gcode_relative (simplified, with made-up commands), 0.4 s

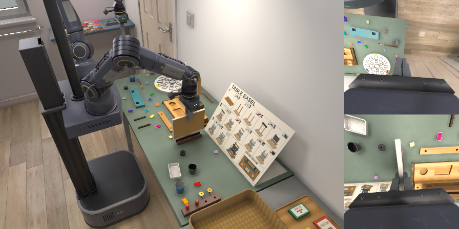R 420 -412 148, -1 0 -100, -3 100 0, 10. L 337 335 331, 0 0 -100, 0 100 0, 2. Base. Camera -22 -1257 911, 31 73 -62, 91 -41 -4

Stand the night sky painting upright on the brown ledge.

T1 G91 G1 X12.2 Y23.1 Z71.9 A-0.3 B-0.3 C22.1 S7.0
T2 G91 G1 X-0.3 Y0.3 Z0.0 A0.0 B0.0 C0.0 S5.8
